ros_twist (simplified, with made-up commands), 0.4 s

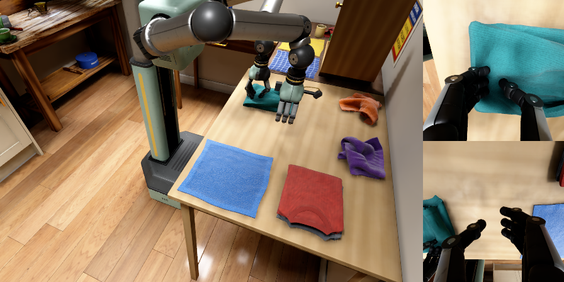R 580 -197 909, -1 0 -100, 9 -100 0, 26, tips 0 -23 145, 23 20 147, 0 21 147, -23 21 147. L 421 19 828, 0 -1 -100, 100 2 0, 17, tips 0 19 145, 23 -15 146, 0 -16 146, -23 -14 146. Base. Camera 616 -996 1508, -27 66 -70, 92 39 1

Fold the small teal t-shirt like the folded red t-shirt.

right_twist: {linear: {x: 0.000, y: 0.000, z: 0.000}, angular: {x: 0.00, y: 0.00, z: 0.00}}
right_gripper: {position: 0.026}
right_thumb: {thumb_x: 0.000, thumb_y: 0.000, thumb_z: 0.000}
right_index: {index_x: 0.000, index_y: 0.000, index_z: 0.000}
right_middle: {middle_x: 0.000, middle_y: 0.000, middle_z: 0.000}
right_ring: {ring_x: 0.000, ring_y: 0.000, ring_z: 0.000}
left_twist: {linear: {x: -0.076, y: -0.004, z: -0.001}, angular: {x: 0.00, y: 0.00, z: -0.02}}
left_gripper: {position: 0.017}
left_thumb: {thumb_x: 0.000, thumb_y: 0.000, thumb_z: 0.000}
left_index: {index_x: 0.000, index_y: 0.000, index_z: 0.000}
left_middle: {middle_x: 0.000, middle_y: 0.000, middle_z: 0.000}
left_ring: {ring_x: 0.000, ring_y: 0.000, ring_z: 0.000}
cmd_vel: {linear: {x: 0.000, y: 0.000}, angular: {z: 0.000}}
